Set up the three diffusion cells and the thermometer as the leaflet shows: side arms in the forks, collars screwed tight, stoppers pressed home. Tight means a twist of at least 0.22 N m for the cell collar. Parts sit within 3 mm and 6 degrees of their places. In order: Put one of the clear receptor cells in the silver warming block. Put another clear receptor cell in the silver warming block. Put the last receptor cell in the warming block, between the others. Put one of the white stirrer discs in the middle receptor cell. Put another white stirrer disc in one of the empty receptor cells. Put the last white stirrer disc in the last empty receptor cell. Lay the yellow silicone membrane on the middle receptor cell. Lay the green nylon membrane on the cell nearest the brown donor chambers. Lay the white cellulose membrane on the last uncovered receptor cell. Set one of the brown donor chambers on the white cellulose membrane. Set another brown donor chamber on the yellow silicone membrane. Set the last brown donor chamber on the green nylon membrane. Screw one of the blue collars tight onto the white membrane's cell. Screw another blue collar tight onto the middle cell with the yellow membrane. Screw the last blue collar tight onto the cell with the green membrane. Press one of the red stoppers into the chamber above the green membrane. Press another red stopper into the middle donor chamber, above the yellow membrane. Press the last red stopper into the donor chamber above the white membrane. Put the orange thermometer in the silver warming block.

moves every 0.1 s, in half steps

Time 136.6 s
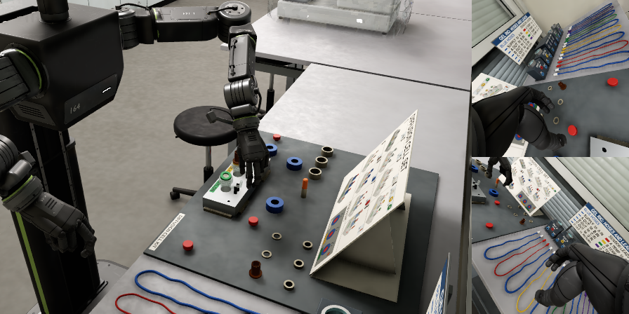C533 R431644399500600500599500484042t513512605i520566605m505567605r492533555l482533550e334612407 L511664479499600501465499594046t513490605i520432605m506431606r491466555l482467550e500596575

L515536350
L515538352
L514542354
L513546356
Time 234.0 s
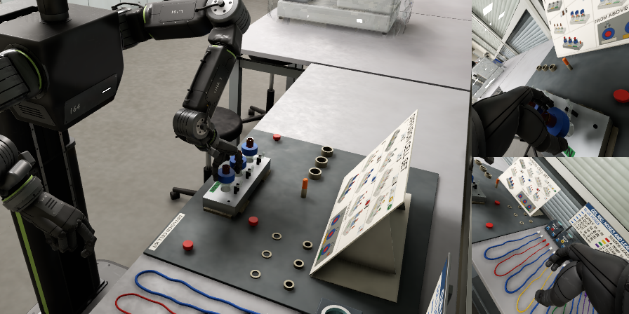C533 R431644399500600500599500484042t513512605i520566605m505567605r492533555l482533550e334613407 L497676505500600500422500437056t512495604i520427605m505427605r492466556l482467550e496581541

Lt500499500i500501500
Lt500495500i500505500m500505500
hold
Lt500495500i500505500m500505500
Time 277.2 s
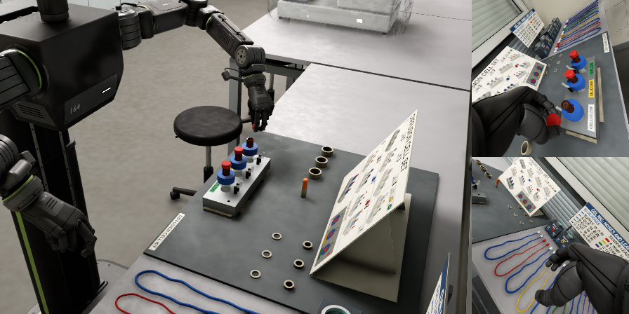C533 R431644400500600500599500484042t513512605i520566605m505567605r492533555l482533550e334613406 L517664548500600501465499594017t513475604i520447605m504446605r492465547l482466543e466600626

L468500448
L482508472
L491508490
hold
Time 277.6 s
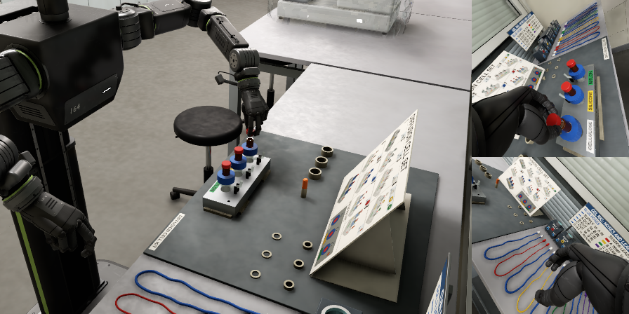C533 R431644400500600500599500484042t513512605i520566605m505567605r492533555l482533550e334613406 L514664542500600500465500594017t513475604i521447605m504446605r491465547l482465543e469600624

hold
hold
hold
L498502499
L498504499
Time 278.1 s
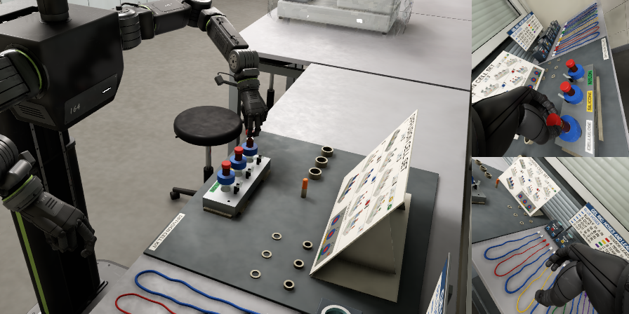C533 R431644400500600500599500484042t513512605i520566605m505567605r492533555l482533550e334613406 L513665541500600500465500594017t513475604i521447605m504446605r491465547l482465543e469600624

L496508499
L498510499
L498512499
L497514501
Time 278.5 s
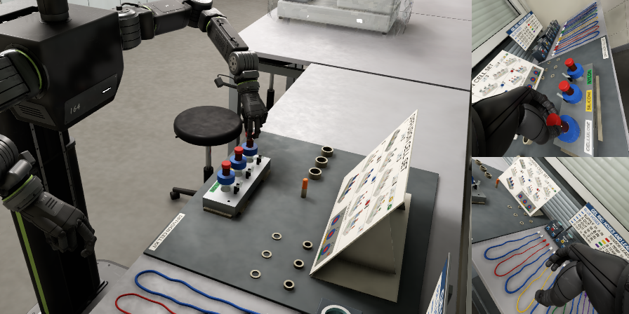C533 R431644400500600500599500484042t513512605i520566605m505567605r492533555l482533550e334613406 L513666541500600500465500594017t513475604i521447605m504446605r491465547l482465543e469601624

L497516501
L497516501
L497516501
L497516501
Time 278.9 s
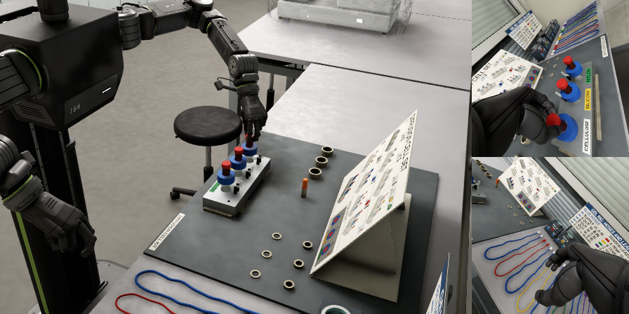C533 R431644400500600500599500484042t513512605i520566605m505567605r492533555l482533550e334613406 L513668541500600500465500594016t512475604i521447605m504446605r491465547l482465543e470601624

L497518501
L497522501
L499522502
hold
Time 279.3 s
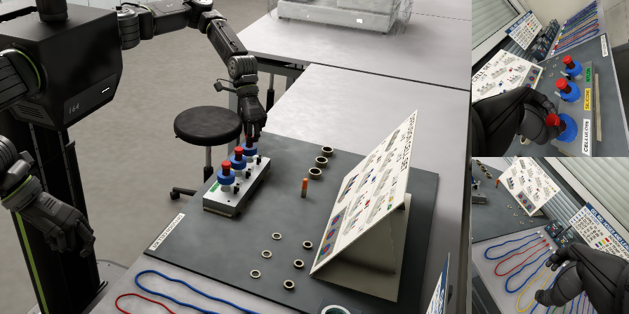C533 R430644399501600500599499484042t513512605i520566605m505567605r492533555l482533550e334612406 L513669541501600500465501594016t512476604i520448604m503447604r491465547l482465543e470601623

hold
hold
L499508504t503478492i498509497m501510496r500499500
L499502504t501492498i499503499m501504499r500499500
L499500504t500501500i500499500m500500501r500501500
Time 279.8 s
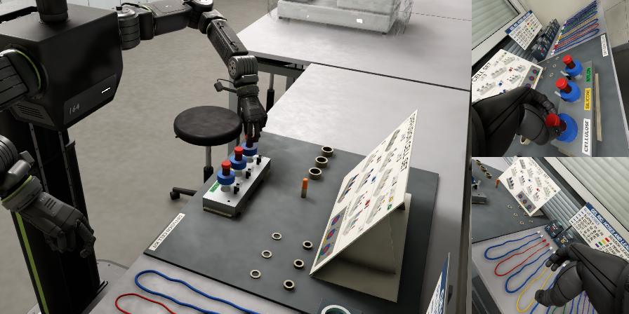C533 R430644399501600500599499484042t513512605i520566605m505567605r492533555l482533550e334613406 L513669541501600500465500594018t512477604i520448604m504446604r491464547l482465543e470601623

L499498502t500501500i500499500m499499500r500501500
L503478499t500501500i500498500m499498500
L512458490t500501500i500498500m500498500
L539448469t500506500i500494500m500494500r500500501l500501501
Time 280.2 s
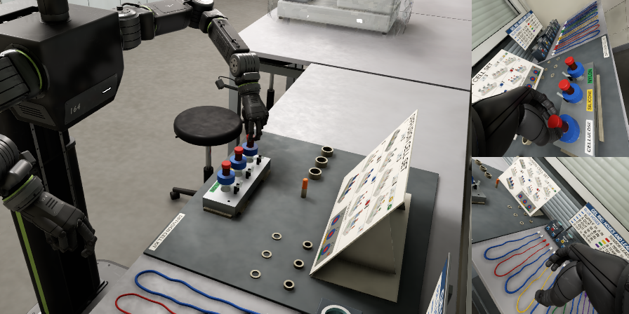C533 R431644400500600500599500484042t513512605i520566605m505567605r492533555l482533550e334613406 L514666540500600500465500594022t512479604i520445604m503444605r491465547l482465543e470601623

L566454445t500510500i500489501m501490500r500502502l500500502e561484449
L590474428t500508500i500491501m501492500r500501505l500502504e584486426
L602494417500498500500m502495500l500501502e591490407
L607512415500498500500t500501500r500500503l501502503e589500394
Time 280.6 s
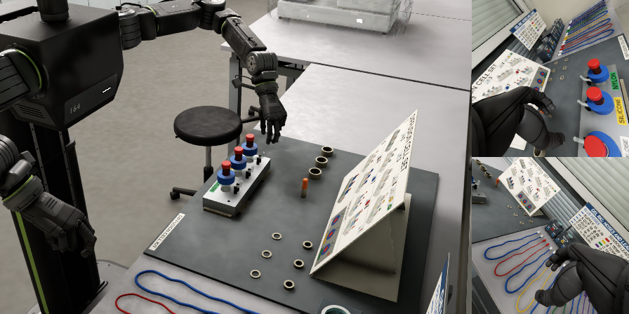C533 R431644399500600500599500484042t513512605i520566605m505567605r492533555l482533550e334612406 L527662530499600500465499594040t512487604i521435605m505435605r491466552l481467546e480599614

L608524413i499499500r500500502l501501503e583510387
L605534414r500500502e573520384
L600542417e567530377
L588546427r500500502l500500501
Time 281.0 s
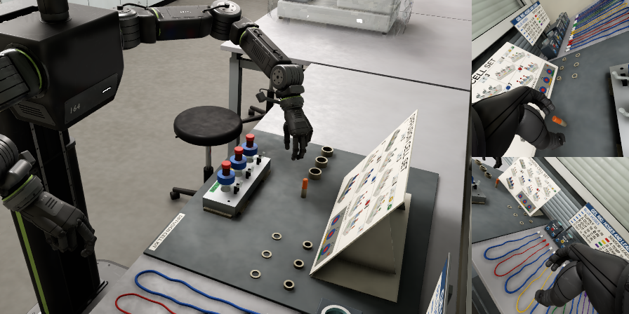C533 R431644400500600500599500484042t513512605i520566605m505567605r492533555l482533550e334612407 L543667517498600500465499594041t512487604i520435605m505434605r491466554l482468549e492601597

L572548441
L548540462
L526532480
L509520493
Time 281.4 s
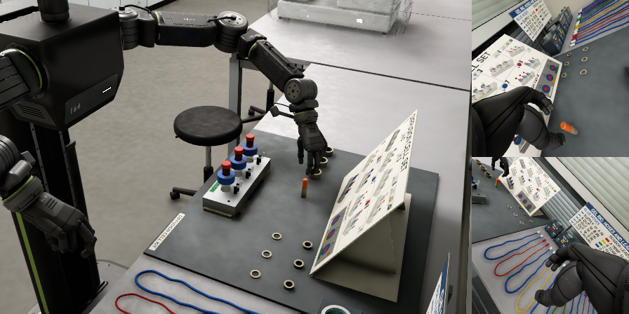C533 R431644399500600500599500484042t513512605i520566605m505567605r492533555l482533550e334612407 L551673511499600500465499594041t512487604i520435605m505434605r491466555l482468550e497606585

hold
L499504502500500500500
hold
L499500502
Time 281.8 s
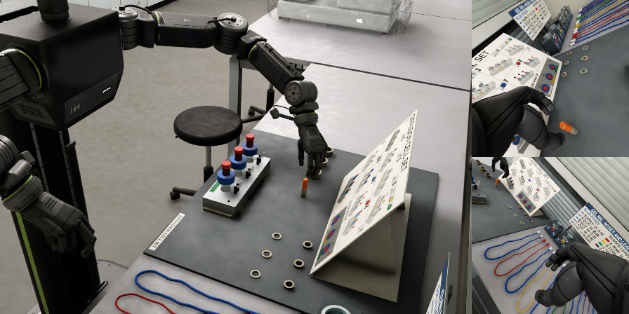C533 R431644399500600500599500484042t513512605i520566605m505567605r492533555l482533550e334612407 L551674511499600500465499594041t512487604i520435605m505434605r491466555l482468550e497607584

hold
L499500502t500497500i500502500m500502500
L499512502t500495500i500505500m500504500
L500528500t500495500m500504500
L500540500499500497500t500495500i500505500m500504500
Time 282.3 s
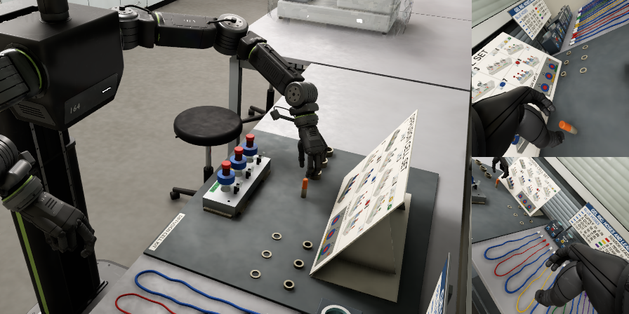C533 R431644399500600500599500484042t513512605i520566605m505567605r492533555l482533550e334612407 L551676510499600500465499594033t512484605i520439605m505438605r491466555l482468550e497608584

L500546500t500496500i500505500m500504500
L499544502t500496500m500504500
L497536501t501496499i500501500m500501500
L497524501t501487497i500506499m500506499r500499499l500499499
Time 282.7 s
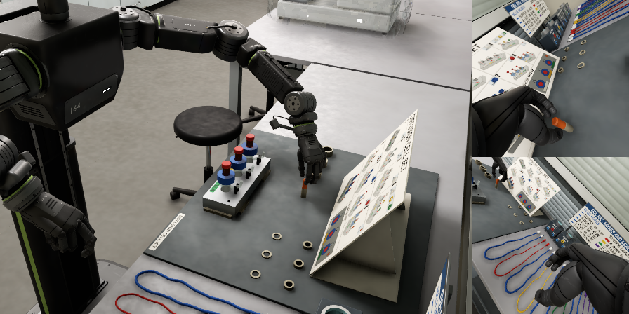C533 R431644399500600500599500484042t513512605i520566605m505567605r492533555l482533550e334612407 L552683510500600500465500594024t512479604i520443605m505442605r491466555l482468550e497612582

Lt500498500i500501500m500501500r500499500l501500500
Lt501491498i500505499m500505499r500500499l501499499
Lt500506502i500497501m500499501r500500501l500500501
Lt500505501l500500501
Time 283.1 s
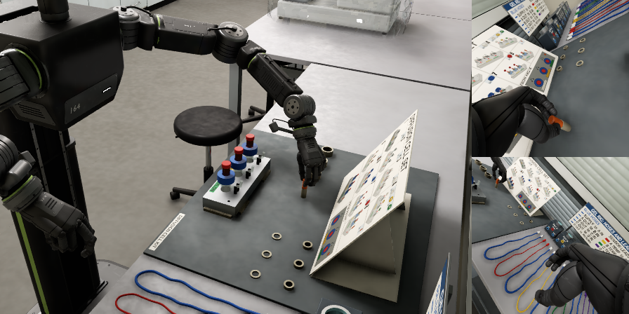C533 R431644399500600500599500484042t513512605i520566605m505567605r492533555l482533550e334612407 L552684510500600500465500594014t513472603i520447605m505445604r492466555l482467549e497613582

Lr500500501
Lt500498500i500503500m500502500
Lt500495500i500506500m500505500
Li500506500m500505500
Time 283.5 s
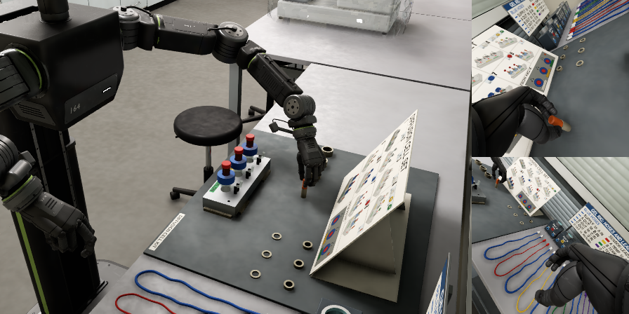C533 R431644399500600500599500484042t513512605i520566605m505567605r492533555l482533550e334612407 L552684510500600500465500594017t513475604i520446606m505446605r492466556l482467550e497613582

Lt500496500i500506500m500505500
Lt500496500i500506500m500505500
Lt500496500i500507500m500505500
Lt500498499i500503499m500501499
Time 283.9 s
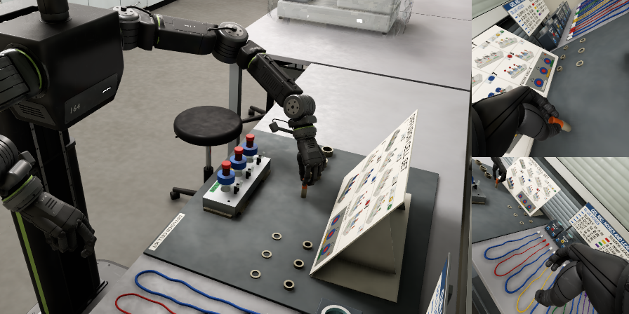C533 R431644399500600500599500484042t513512605i520566605m505567605r492533555l482533550e334612407 L552684510500600500465500594009t513472605i520452607m505451606r492466556l482467550e497613582

Lt500492497i499504498m500503498r500500499l500500499
Lt501486495i498506497m500505497r500500497l501500498
Lt502484495i498507497m500506497
L499494502i499508497m499507497l501500498
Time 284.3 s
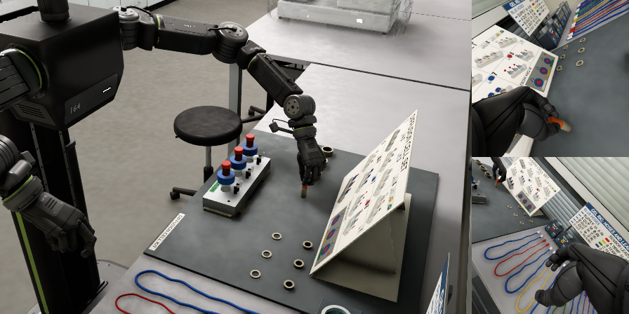C533 R431644399500600500599500484042t513512605i520566605m505567605r492533555l482533550e334612407 L552684510500600500465500594007t513471604i520453606m505451605r492466553l483467549e497613582

L499474502i499508497m499508497r500500498l501500498
L494450500500502500500r500500498e502468511
L467436490500514500500t501487495m500508496r500500498l500500498
L435436479500528500500
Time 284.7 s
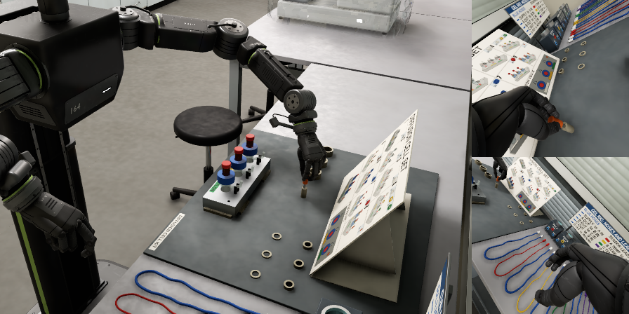C533 R431644399500600500599500484042t513512605i520566605m505567605r492533555l482533550e334613407 L551679510500600500466500594005t513470604i521454605m505451605r492466551l483467546e497610583

L411448470500550500500r500500498l500500498
L398462465500566500500
L396474465500578500500
L398480465499582502500r500499498l500499499e503508486
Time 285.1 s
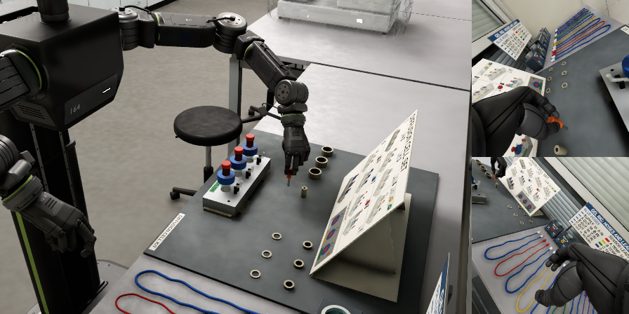C533 R430644400500600500599500484042t513512605i520566605m505567605r492533555l482533550e334613407 L537672505501600500494500600005t513470604i521454605m505451605r492466550l482467545e497607586

L401484467499584502500e506508477
L401486467499586502500e510506465
L401488467499586502500e510510461
L400490466499586502500e513506452
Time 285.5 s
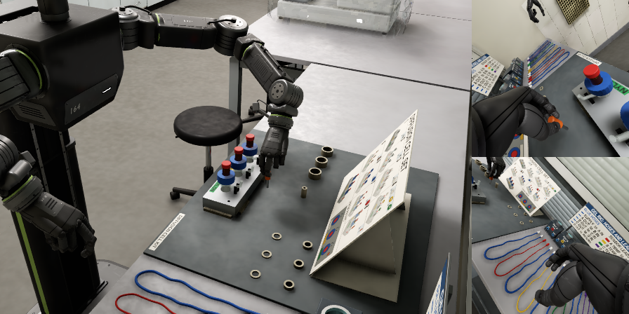C533 R431644399500600500599500484042t513512605i520566605m505567605r492533555l482533550e334613407 L523670500501600500537500593005t513470604i521454605m505451605r492465548l482466544e497608583

L396492465499586502500r500499499l500499499
L392494463500584500500
L396500465500570500500
L405506468500552500500
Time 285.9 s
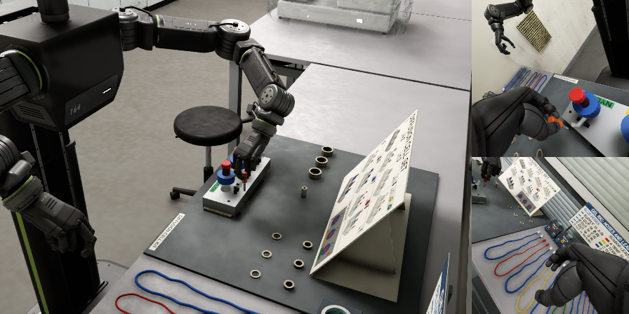C533 R431644399500600500599500484042t513512605i520566605m505567605r492533555l482533550e334613407 L507669494501600500572499569005t513470604i521454605m505451605r492465547l482465543e499609576

L433514478499532502500
L462518488
L482520496
L494518500
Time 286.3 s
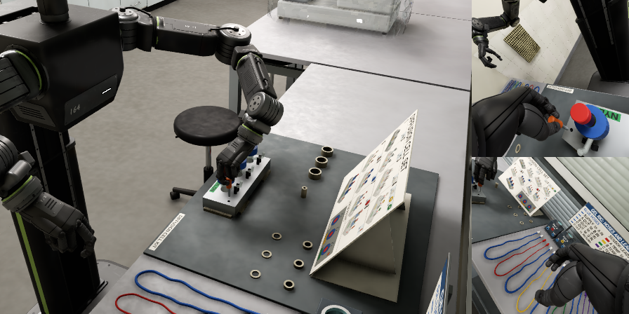C533 R431644399500600500599500484042t513512605i520566605m505567605r492533555l482533550e334613407 L499672491500600500581500558005t513470604i521454605m505451605r492465547l482465543e499611572

L497514501
hold
L499504502
hold
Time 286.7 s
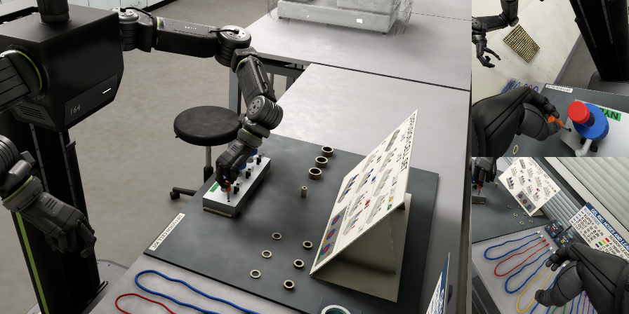C533 R431644399500600500599500484042t513512605i520566605m505567605r492533555l482533550e334613407 L499674491500600500581500558005t513470604i521454605m505451605r492465547l482465543e499612572

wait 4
L499498504
L501498504
hold
hold
hold
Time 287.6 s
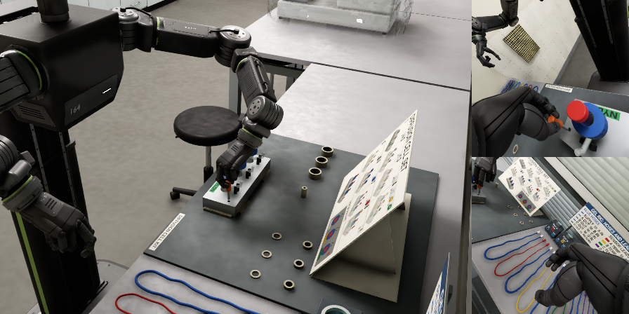C533 R431644399500600500599500484042t513512605i520566605m505567605r492533555l482533550e334613407 L499674492500600500581500558005t513470604i521454605m505451605r492465547l482465543e499612572

L499500504
L499502504
L501506504
L501510504
L501512504
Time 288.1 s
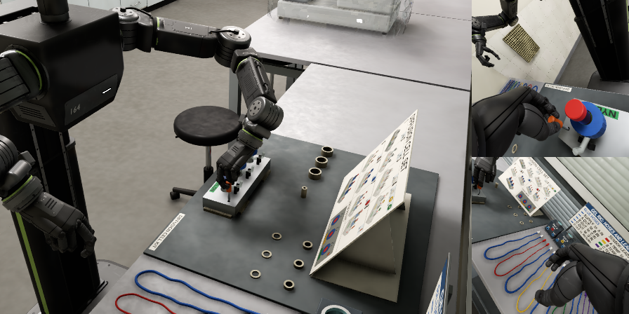C533 R431644399500600500599500484042t513512605i520566605m505567605r492533555l482533550e334613407 L499675492500600500581500558005t513470604i521454605m505451605r492465547l482465543e499613572

L499514504
L499514504
L497516503
L499516502
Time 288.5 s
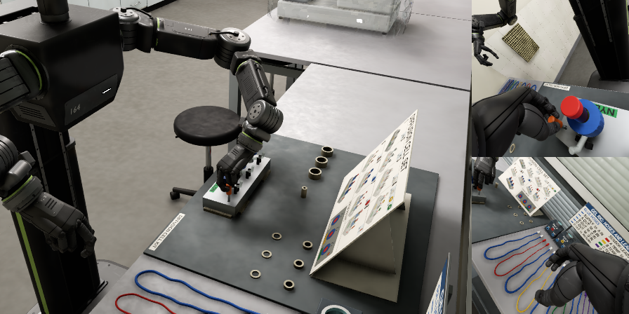C533 R431644399500600500599500484042t513512605i520566605m505567605r492533555l482533550e334613407 L499677492500600500581500558005t513470604i521454605m505451605r492465547l482465543e499614572

L499516502
L499514502e501500492
L499514502
L501514503
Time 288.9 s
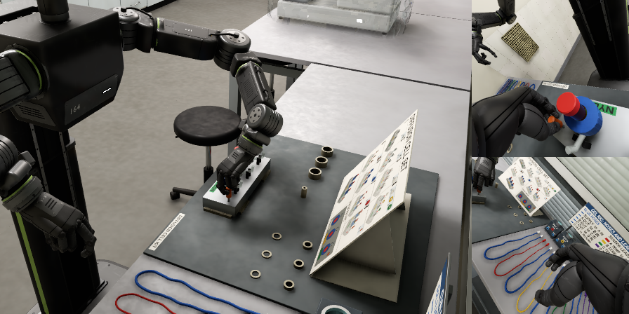C533 R431644399500600500599500484042t513512605i520566605m505567605r492533555l482533550e334613407 L499680492500600500581500558005t513470604i521454605m505451605r492465547l482465543e499614571

L501516503
L501516503
L501516504
L501516504
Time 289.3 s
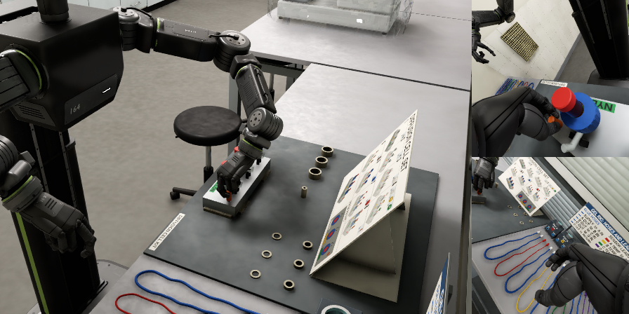C533 R431644399500600500599500484042t513512605i520566605m505567605r492533555l482533550e334613407 L499682492500600500581500558005t513470604i521454605m505451605r492465547l482465543e499616570

hold
hold
Lt502487495i497508497m500509496r499499499
L499498502
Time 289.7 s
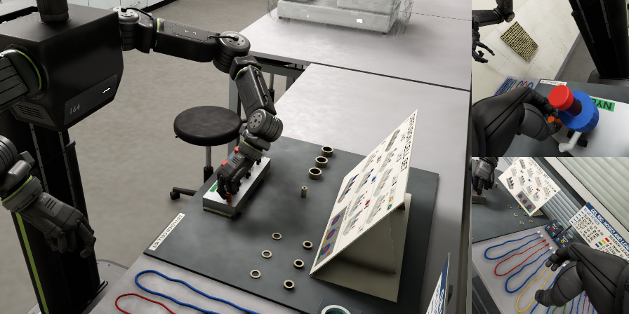C533 R430644399500600500599500484042t513512605i520566605m505567605r492533555l482533550e334613407 L499683492500600499581500558005t513470604i520454605m505450605r492464547l482465543e498616570

hold
hold
hold
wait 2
L499500504t502490497i499505498m500506497
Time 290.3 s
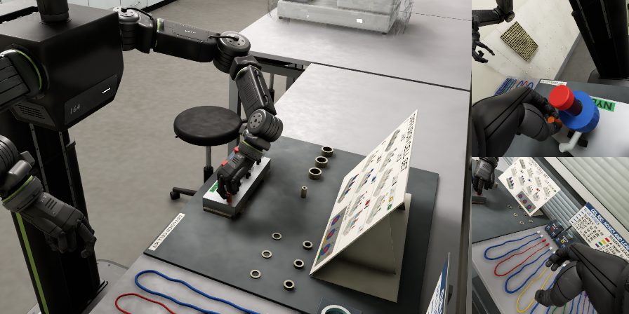C533 R431644399500600500599500484042t513512605i520566605m505567605r492533555l482533550e334613407 L500683492500600500581500558006t513470604i519454605m505451605r491464547l482465543e498616570

Lt500497499i500501499m500502499
Lt500501500i500499500m500499500
Lt500501500i500499500m500498500
Lt500502500i499498500m500498500
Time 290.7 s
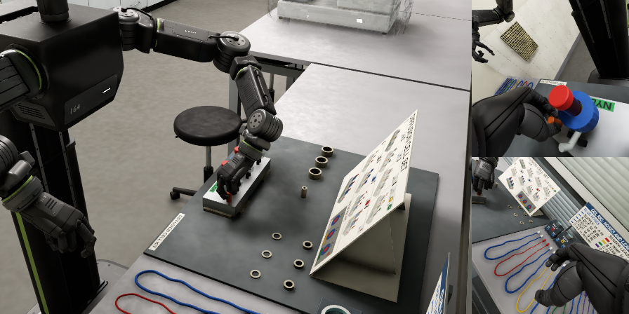C533 R431644399500600500599500484042t513512605i520566605m505567605r492533555l482533550e334613407 L499683492500600500581500558009t513472604i520452605m505449605r491464547l482465543e498616570

Lt500502500i499497500m500498500
Lt500506500i500491500m500494500r500500501l500500501
L499498502t500507500i500490500m500493500r500501503l500501503
Li501492500m500495500r501503504
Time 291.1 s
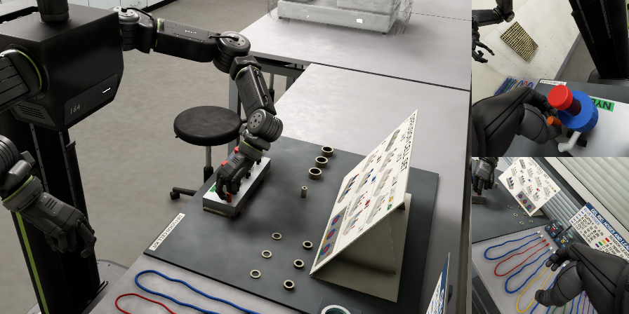C533 R431644399500600500599500484042t513512605i520566605m505567605r492533555l482533550e334613407 L500683492500600500581500558020t513477604i519445605m505443605r491464548l482465544e498616570

Lr500502505l501502504
Lr500501502l500500503
Lr500500502
L499494502r500500502l500500501
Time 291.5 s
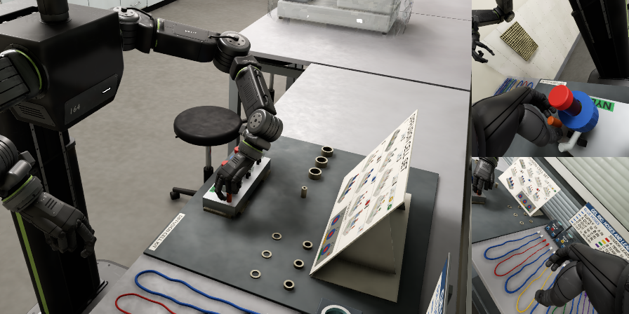C533 R431644399500600500599500484042t513512605i520566605m505567605r492533555l482533550e334613407 L500683492500600500581500558026t513480604i520441605m505441605r492466552l481466548e498616570

L495476502l500500501
L488452504r500500502
L476424508r500500502l501500501
L462402512
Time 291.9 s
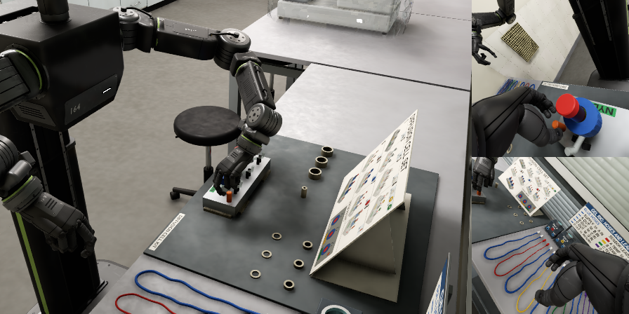C533 R431644399500600500599500484042t513512605i520566605m505567605r492533555l482533550e334613407 L498678492500600499581500558026t512480604i520441605m505441605r492466554l482467549e499614572

L452390515502500501500e504442531
L445384517l500501501
L441384517
L439390516
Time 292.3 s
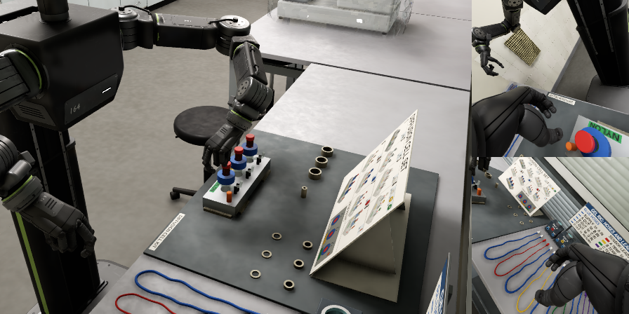C533 R431644399500600500599500484042t513512605i520566605m505567605r492533555l482533550e334613407 L491661494501600500581499558026t513480604i520441605m505441605r492466555l482467550e499605577

L443410516
L452436515
L466462511
hold
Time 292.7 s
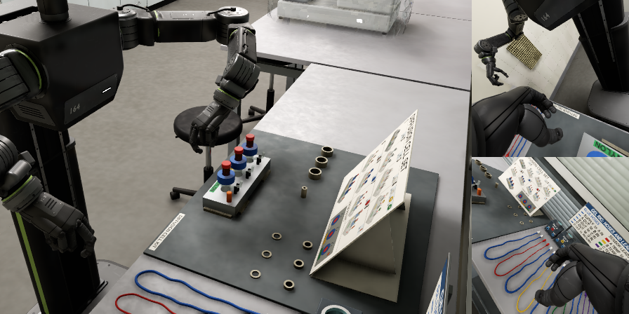C533 R430644399500600500599500484042t513512605i520566605m505567605r492533555l482533550e334613407 L483649496501600500581499558026t513480604i520441605m505441605r492466555l482468550e499600581

hold
hold
hold
hold
